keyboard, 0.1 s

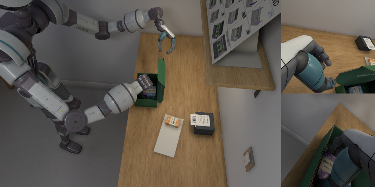R 21 1332 996, 4 100 -1, 7 0 100, 79, tips 22 8 153, 30 106 155, 6 107 155. L 167 1157 1200, -24 66 -72, -96 -28 6, 36, tips 21 -30 153, 30 -86 155, 6 -86 154. Base. Camera 2220, 0 81 59, 100 0 0

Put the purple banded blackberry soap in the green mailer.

R> x14 thumb 0 -4 0 index 0 3 0 middle 0 2 1
